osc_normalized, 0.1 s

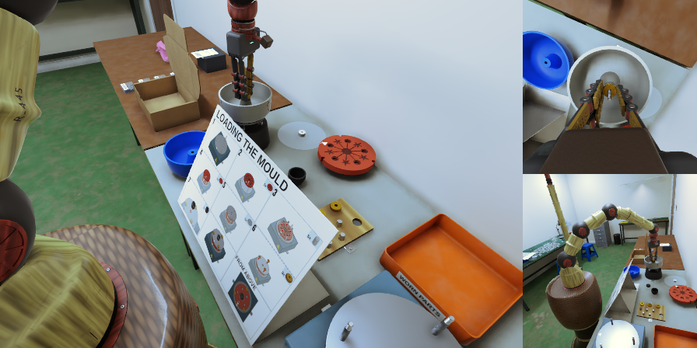R 661 376 187, 0 0 -100, 98 21 0, 28. Base. Camera 141 -269 613, 49 54 -69, 74 -67 1

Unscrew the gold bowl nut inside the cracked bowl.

[-0.002, 0.001, 0.001, 0.003, 0.001, 0.338, 1.00, 0.000, 0.000, 0.000]
